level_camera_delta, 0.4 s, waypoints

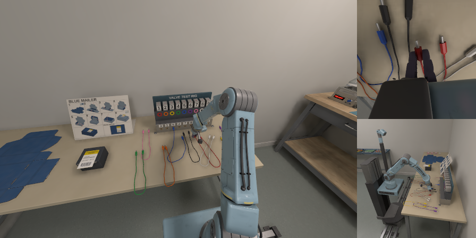R 112 628 615, -10 97 24, 92 0 39, 11. Base. Camera 672, 0 61 79, 100 0 0

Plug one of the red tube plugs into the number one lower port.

R411472513500512500489 B500500500
